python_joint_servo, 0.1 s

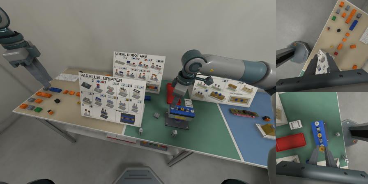R joints 87 47 -81 129 -88 97 -155, 469 -204 170, 0 0 -100, -84 54 0, 24. L joints 116 70 -96 110 -75 104 -24, 501 440 306, 0 0 -100, 91 42 0, 37. Torso joints 728. Base. Head 0 46. Camera 136 1 612, 69 0 -72, 0 -100 0
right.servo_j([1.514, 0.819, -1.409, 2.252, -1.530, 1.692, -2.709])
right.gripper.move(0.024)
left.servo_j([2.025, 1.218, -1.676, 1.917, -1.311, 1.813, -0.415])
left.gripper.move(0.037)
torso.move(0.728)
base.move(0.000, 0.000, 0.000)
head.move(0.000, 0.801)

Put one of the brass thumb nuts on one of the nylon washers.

right.servo_j([1.509, 0.824, -1.411, 2.255, -1.536, 1.689, -2.712])
right.gripper.move(0.018)
base.move(0.000, 0.000, 0.001)
